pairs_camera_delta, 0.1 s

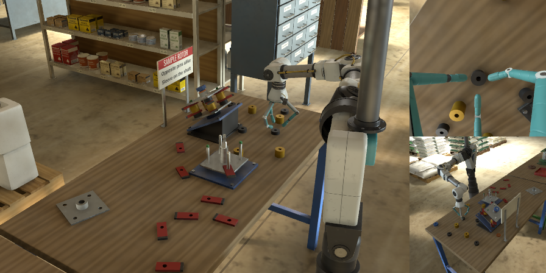R 321 -33 2088, 1 88 48, -96 -13 27, 50, tips 0 -32 171, 27 16 171, -27 16 171. Base. Camera 988, -1 -88 -48

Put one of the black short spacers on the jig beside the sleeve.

position x=-1 y=+15 z=+7 rotation rx=+0.0 ry=+0.4 rz=+0.2 grip=-8 thumb thumb_x=+0 thumb_y=+3 thumb_z=-3 index index_x=-2 index_y=-2 index_z=-3 middle middle_x=+2 middle_y=-2 middle_z=-3 | base forward=+0 left=+0 turn_left=+0.0
